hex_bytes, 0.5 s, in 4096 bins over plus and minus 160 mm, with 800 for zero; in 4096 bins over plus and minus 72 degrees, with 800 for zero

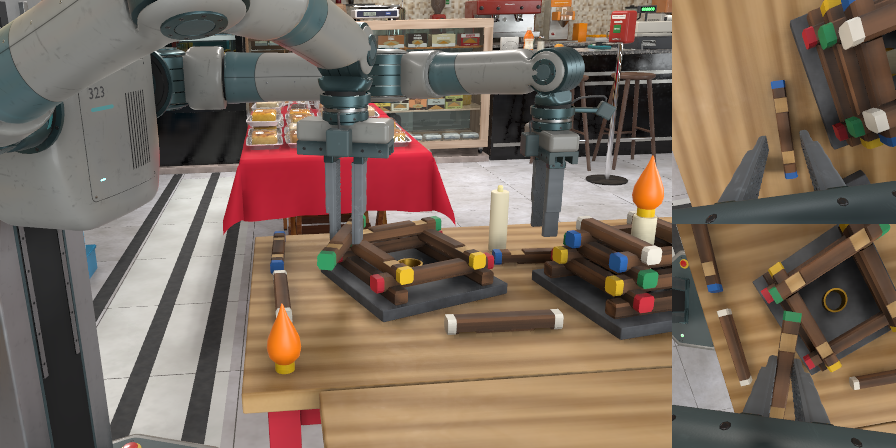R 9 299 904, -1 100 0, 96 1 -27, 21. L 350 345 1071, 0 100 0, 4 0 -100, 46. Base. Camera 1213, -1 30 95, 100 2 0

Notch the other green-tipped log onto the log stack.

A9BC168077F7802BB0FF7800804801800800800A3C800800800
